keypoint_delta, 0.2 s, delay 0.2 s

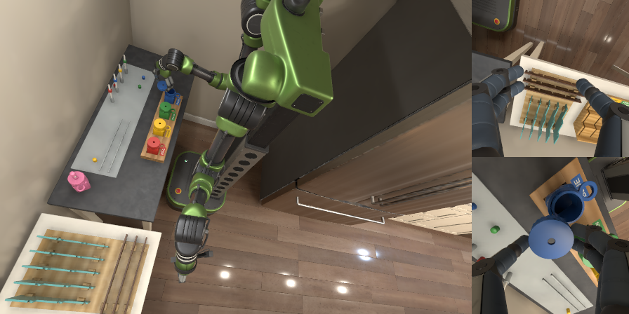R -68 1017 880, 5 100 -1, 80 -5 -59, 52, tips 0 -35 145, 12 34 147, -12 34 147. L 98 861 10, 0 100 0, 9 0 -100, 70, tips 0 44 146, 12 -43 147, -12 -43 147. Base. Camera 2012, 30 85 43, 94 -33 0

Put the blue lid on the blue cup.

R534500485507500483497501525t500508498i500492499m500492499 L500500500501500496500500505t500500500i500500500m500500500 B500500500
